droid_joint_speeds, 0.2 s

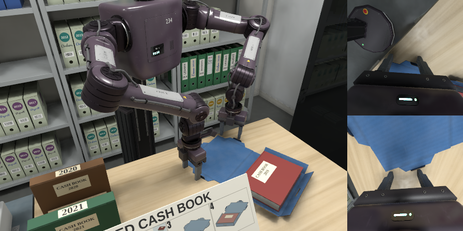R joints 83 36 -115 106 -63 -13 83, 394 -143 13, 0 -1 -100, 97 -25 0, 66. L joints 78 38 -110 107 -67 -16 85, 384 141 12, 0 0 -100, 95 30 0, 66. Torso joints 824. Base. Camera 821 -669 693, -58 61 -54, 74 68 -3

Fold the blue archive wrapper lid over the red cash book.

[0.01, -0.04, -0.01, -0.03, 0.02, 0.02, -0.20, 0.40, 0.02, -0.06, -0.02, -0.03, 0.01, 0.00, -0.20, 0.40, 0.000, 0.000, 0.000, 0.00]
